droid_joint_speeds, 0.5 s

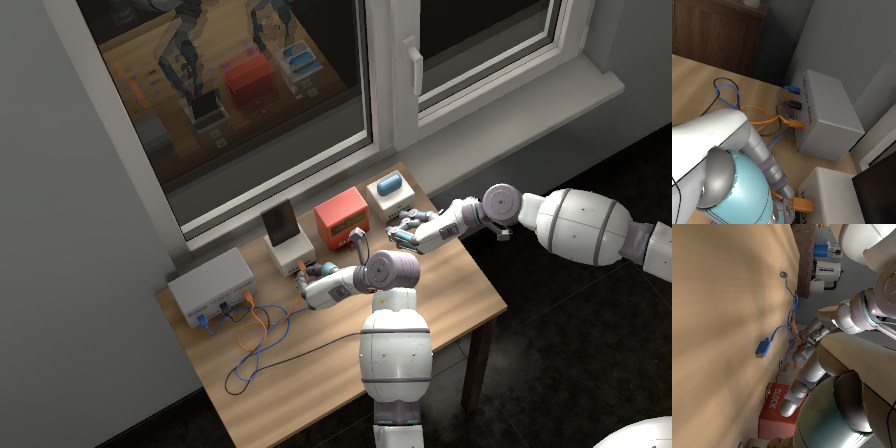R joints 89 41 -72 76 133 -28 -138, 925 -107 47, 81 31 -49, -31 95 10, 14, tips 21 34 153, 23 83 155, 9 54 93. L joints 69 2 -31 77 -29 -97 142, 930 126 45, 75 3 -66, 21 -96 19, 0, tips 18 -50 152, 25 -69 155, 9 -55 79. Torso joints 398. Base. Camera 81 417 1946, 43 -19 -88, -51 -86 -7

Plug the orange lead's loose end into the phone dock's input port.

[0.00, 0.01, 0.00, 0.01, 0.00, 0.01, 0.01, 0.88, 0.000, 0.000, 0.000, 0.000, 0.000, 0.000, 0.000, 0.000, 0.000, -0.04, 0.02, 0.00, 0.08, -0.01, -0.03, -0.02, 1.00, -0.002, 0.013, 0.006, -0.002, -0.012, 0.006, 0.000, 0.000, 0.000, 0.000, 0.000, 0.000, 0.000]
